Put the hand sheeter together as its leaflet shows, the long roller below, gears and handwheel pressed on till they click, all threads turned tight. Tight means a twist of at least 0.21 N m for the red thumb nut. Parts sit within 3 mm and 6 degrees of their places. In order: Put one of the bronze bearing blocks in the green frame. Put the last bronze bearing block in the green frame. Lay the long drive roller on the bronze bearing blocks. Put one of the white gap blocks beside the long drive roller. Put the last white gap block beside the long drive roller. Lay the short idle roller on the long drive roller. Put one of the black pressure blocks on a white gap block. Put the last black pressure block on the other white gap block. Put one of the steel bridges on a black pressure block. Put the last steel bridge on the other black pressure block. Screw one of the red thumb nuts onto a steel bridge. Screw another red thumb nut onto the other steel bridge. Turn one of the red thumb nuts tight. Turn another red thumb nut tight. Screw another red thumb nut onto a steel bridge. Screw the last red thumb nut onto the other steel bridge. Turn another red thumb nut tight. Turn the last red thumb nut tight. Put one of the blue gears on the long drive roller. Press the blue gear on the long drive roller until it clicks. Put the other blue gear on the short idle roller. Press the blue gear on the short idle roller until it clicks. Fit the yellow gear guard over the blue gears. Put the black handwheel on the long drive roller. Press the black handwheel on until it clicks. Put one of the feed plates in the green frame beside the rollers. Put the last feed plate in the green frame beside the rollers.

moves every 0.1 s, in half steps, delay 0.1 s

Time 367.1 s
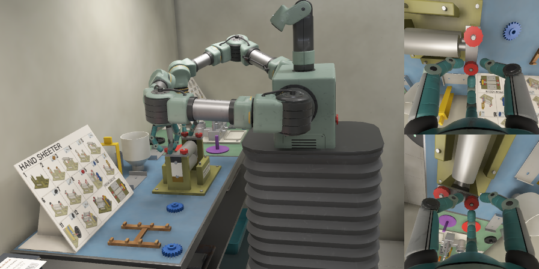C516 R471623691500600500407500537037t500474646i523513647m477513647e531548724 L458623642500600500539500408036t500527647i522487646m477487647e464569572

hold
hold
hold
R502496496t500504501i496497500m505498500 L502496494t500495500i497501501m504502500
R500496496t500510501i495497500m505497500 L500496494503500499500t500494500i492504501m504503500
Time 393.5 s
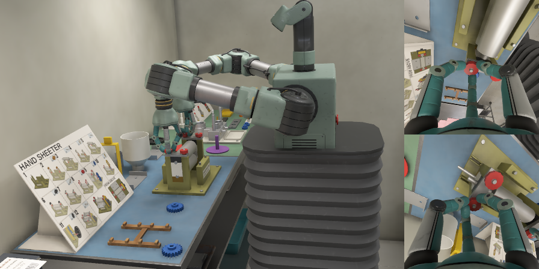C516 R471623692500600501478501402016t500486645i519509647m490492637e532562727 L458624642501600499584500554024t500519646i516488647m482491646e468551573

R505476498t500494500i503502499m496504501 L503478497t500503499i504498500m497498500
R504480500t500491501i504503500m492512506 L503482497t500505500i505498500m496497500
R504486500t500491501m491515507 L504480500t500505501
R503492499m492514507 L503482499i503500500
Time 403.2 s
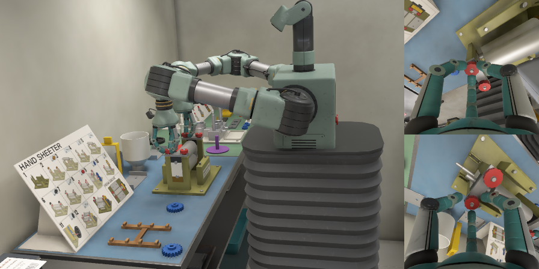C516 R471624691500600500481500402040t500472647i524514646m476514646e531564727 L458624642500600500530500595021t500518645i515490645m484491644e467552573

L503494497500530500500i470520475
L503494497500530500500
L503494497500528500500i472522476m534514475
L504494495502520501500
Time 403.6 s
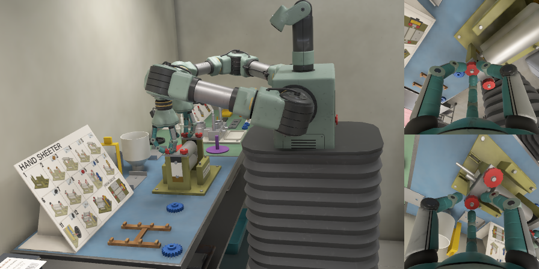C516 R471624691500600500481500402040t500472647i524514646m476514646e531564727 L458624642500600500548500588020t500518645i513488644m482494644e468552573

Li474523477m536512475
hold
Li475525477m536511475
hold
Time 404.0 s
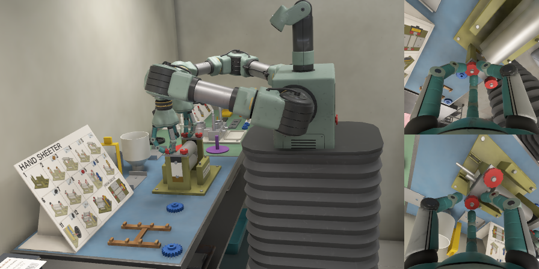C516 R471624691500600500481500402040t500472647i524514646m476514646e531564727 L458624642499600500555500583020t500518645i512488644m482495644e468552573

L504496495500502500500i476525476m537510474
L504496495500510500500
L504494495500522500500i476526476m537509474
L504494495500530500500
L504494495500530500500
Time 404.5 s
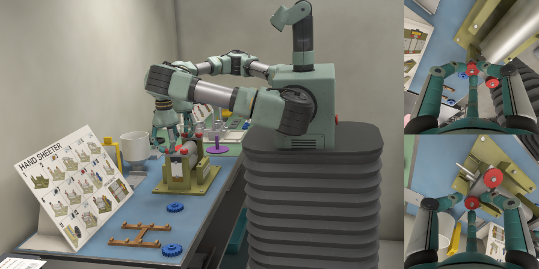C516 R471624691500600500481500402040t500472647i524514646m476514646e531564727 L458624642500600500561500579020t500518645i513488644m482494644e468552573

L504494495500524500500t499475484i476527476m537509474
L504494495500518500500
L504494495500514500500
L503496497500498500500t499474484i476528476m538508474
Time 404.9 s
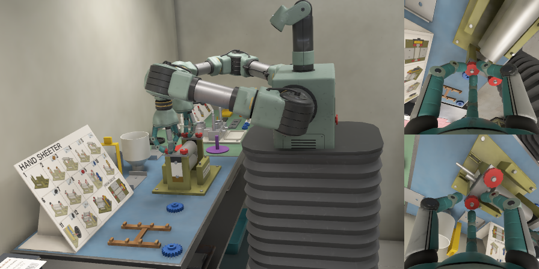C516 R471624691500600500481500402040t500472647i524514646m476514646e531564727 L458624642500600500571500570020t500518645i513489644m482494644e468551573

hold
hold
hold
hold
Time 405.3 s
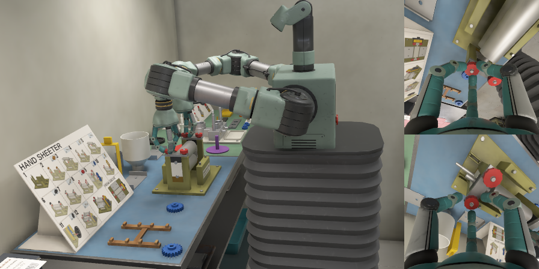C516 R471624691500600500481500402040t500472647i524514646m476514646e531564727 L458624642500600500569500572020t500518645i514490645m483493644e468552573

Lt499481490i481521484m529507483
Lt500494498i494507497m509502497
Lt500501500i501500500m499500500
Lt500502500i502499500m499499500
Lt500503500i503500500m498498500
L502498496t500503500i503500500m498497500
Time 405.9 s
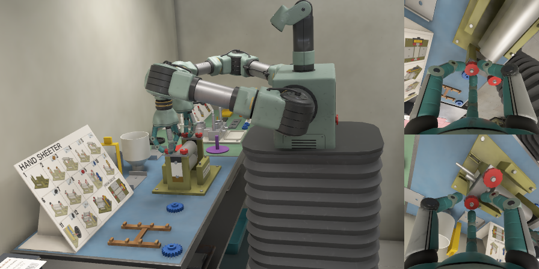C516 R471624691500600500481500402040t500472647i524514646m476514646e531564727 L458624642500600500570500571026t500521645i516487645m480493645e468551573

hold
Li502499500
Lt500502500i504499500m498498500
Lt500503501i505499501m498497501
Lt500503501m498497501
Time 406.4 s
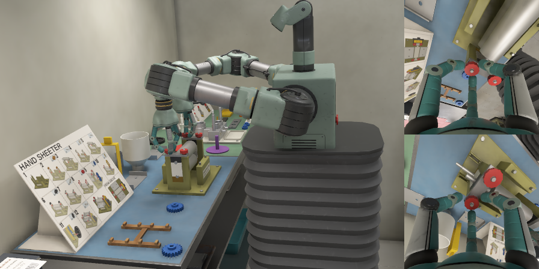C516 R471624691500600500481500402040t500472647i524514646m476514646e531564727 L458624642500600500570500571031t500524645i519487645m478490645e468551573

Lt500503501i503499501
Lm499498501
hold
Li501500500
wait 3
R500476489502498501500t500495500i504503500m495503500 L504476491
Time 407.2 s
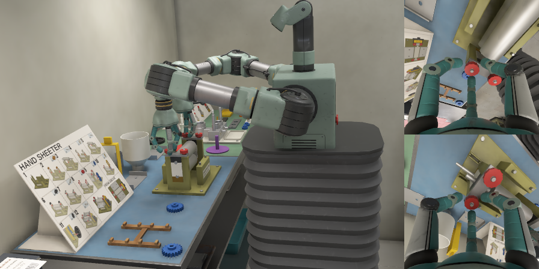C516 R471624691500600500481500402040t500472647i524514646m476514646e531564727 L458624642500600500570500571039t500528646i524486646m476486647e468552573

R498454478501496503500t500487500i512507500m488507500 L505452478500502500500
R494444446504486506500t500484500i514508501m485508500 L507436447
R492450415505478509500i511506500m489506500 L509436413
R490464388509468510500 L512446386
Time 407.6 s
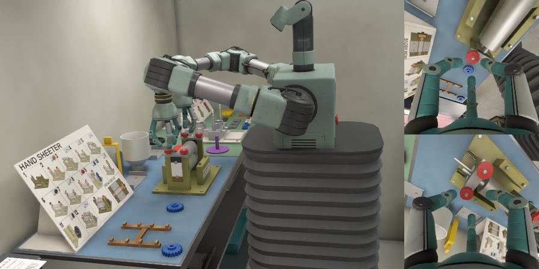C516 R470617685497600501487501401066t500458647i535521647m465520647e530560726 L458616637500600500571500571039t500528646i524486646m476486647e468547569

R487476378512464513500 L513458372
R487488378514460514500 L515466368
R487494383514458514500 L514470370
R488496385514456514500 L514472370
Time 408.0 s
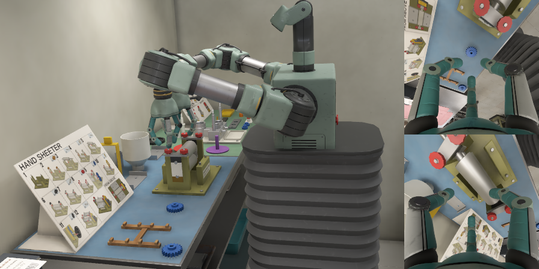C516 R467613663488599507510508401074t500455647i539523646m461522647e519555716 L460609613499600501571500571039t500528646i524486646m476486647e468540547

R490496386516454513500 L514474370
R490496388519454512500 L515474368
R490496388521454513500 L515474368
R490498388523456514500 L517474369
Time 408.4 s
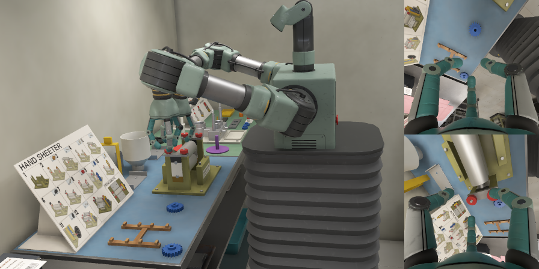C516 R464613642478597513537521409074t500455647i539523646m461522647e507551701 L463604589499600501571500571039t500528646i524486646m476486647e472537522

R490498388523456512500 L516472370
R489508390524458510500 L515472372
R489524394525458508500 L515472372
R491548406523460507500 L515474372
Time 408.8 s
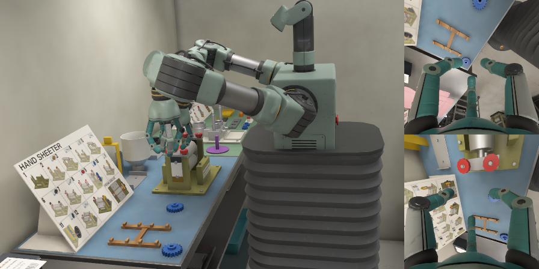C516 R461614621466592520558537428074t500455647i539523646m461522647e498547680 L465600565500600501571499571039t500528646i524486646m476486647e483538499

R494572420523464507500 L514476374
R498598445521468506500 L514482380
R500614468521470506500 L513490393
R503618488516478504500 L511504420
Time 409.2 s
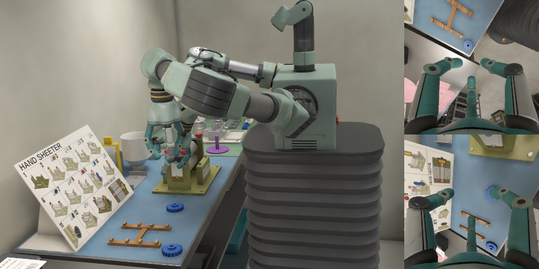C516 R459629607458587525571549449074t500455647i539523646m461522647e492551660 L467596541500600501571499571039t500528646i524486646m476486647e498543480

R503610499507486503500 L505512450
R503588503 L503512477
R503562503
R502532501
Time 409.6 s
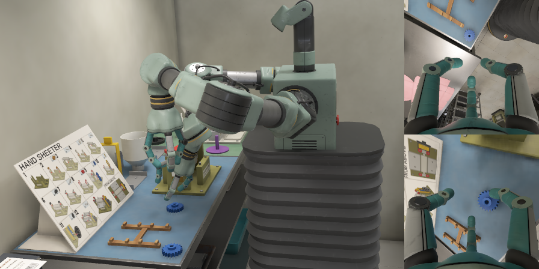C516 R459648607454585526574553458074t500455647i539523646m461522647e489564654 L468598532500600501571499571039t500528646i524486646m476486647e505549473

hold
hold
hold
hold
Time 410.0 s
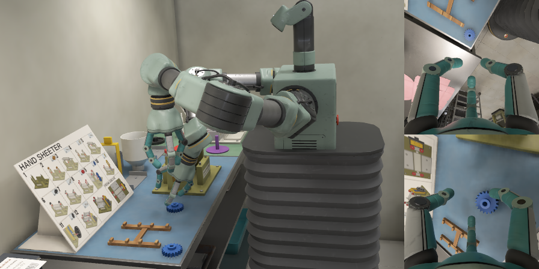C516 R459651606454585526574553458074t500455647i539523646m461522647e489568653 L468598532500600500571500571039t500528646i524486646m476486647e505549472

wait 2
R503498503
R504498506 L503496503
R503498508 L504496506
hold
